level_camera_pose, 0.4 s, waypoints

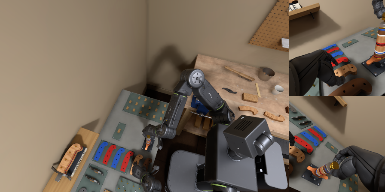R 20 939 278, 4 100 -1, -90 4 43, 20, tips 11 24 104, 21 56 105, 5 57 104, -8 35 47, -18 35 43. L -36 1039 127, 10 92 39, 93 5 -37, 24, tips 13 -14 104, 13 -64 106, 6 -36 62, -8 -34 55, -18 -33 50. Base. Camera 1122, -1 86 51, 100 1 0
R505735319504600499410504543020t500500500i500500500m500500500r500500500l500500500 L491760282510592539593505463024t500500500i500500500m500500500r500500500l500500500 B500500500

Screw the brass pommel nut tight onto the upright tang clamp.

R506734319503600500404503473025t499498500i500503500m500503500r500499501l500499501 Lr500500499
